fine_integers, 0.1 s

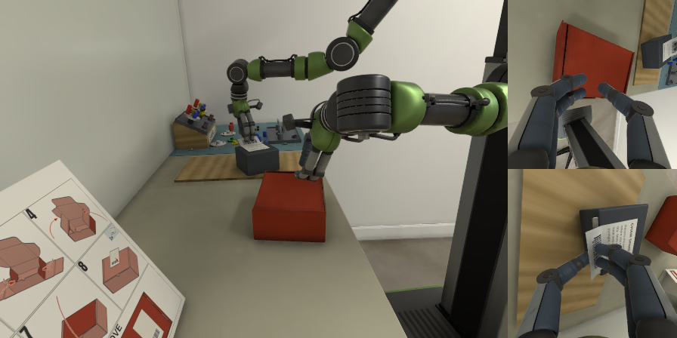R 615 -347 100, -14 45 -88, -27 84 47, 3, tips 0 -8 144, 12 12 146, -12 12 146. L 529 149 163, 24 -50 -83, -15 -86 48, 16, tips 0 17 145, 12 -16 147, -12 -16 147. Base. Camera 680 761 399, -7 -93 -35, -99 9 -6
61547,-34690,9985,4592,-29467,-7372,282,0,-820,14357,1152,1179,14556,-1151,1166,14563,52898,14929,16267,25936,-1172,3685,1578,0,1671,14527,1151,-1644,14686,-1151,-1590,14680,0,0,0

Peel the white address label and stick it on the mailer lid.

61465,-34403,9935,4598,-29443,-7375,0,0,-439,14226,1152,721,14400,-1152,733,14402,52915,14936,16252,25924,-1169,3682,1581,0,1699,14535,1152,-1602,14609,-1151,-1551,14623,-14,-9,-1
